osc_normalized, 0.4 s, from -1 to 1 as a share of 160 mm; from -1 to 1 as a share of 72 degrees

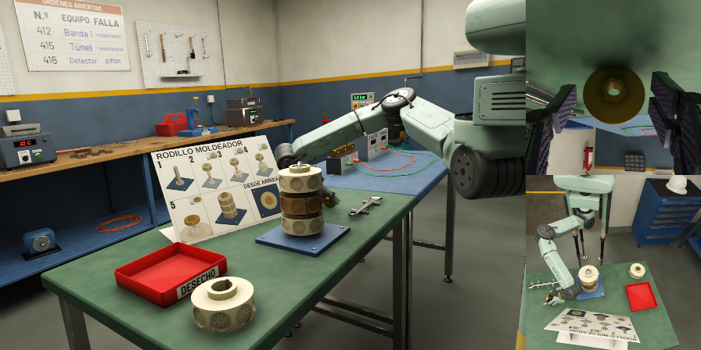R 789 -166 838, -4 -70 -71, 100 -5 0, 70. Base. Camera -29 759 1213, 77 -60 -22, -63 -77 -8

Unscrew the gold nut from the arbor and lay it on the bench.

[0.001, -0.003, 0.000, 0.000, 0.000, 0.000, 0.09, 0.000, 0.000, 0.000]
